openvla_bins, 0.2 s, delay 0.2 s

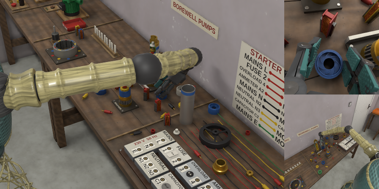R 86 -23 2064, -61 63 47, 1 -59 81, 52. Base. Camera 1248, -1 -80 -59

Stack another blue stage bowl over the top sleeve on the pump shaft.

128 114 118 128 128 128 95 128 128 128
